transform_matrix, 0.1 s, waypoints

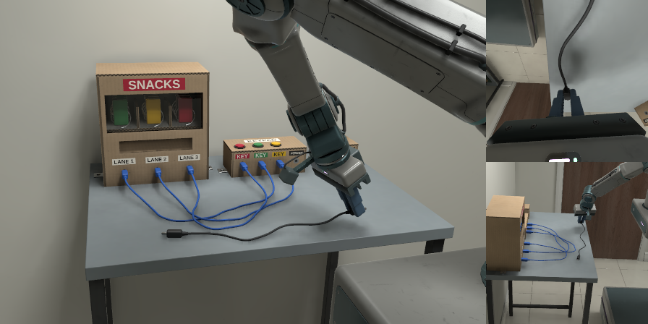R 481 23 45, 9 -49 -87, 98 18 0, 12. Camera -286 460 441, 90 -26 -34, -26 -96 3
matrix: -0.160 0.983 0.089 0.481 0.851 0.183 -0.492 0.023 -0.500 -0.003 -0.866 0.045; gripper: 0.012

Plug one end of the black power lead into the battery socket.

matrix: -0.476 0.835 0.277 0.477 0.720 0.551 -0.422 -0.115 -0.505 -0.001 -0.863 0.053; gripper: 0.000
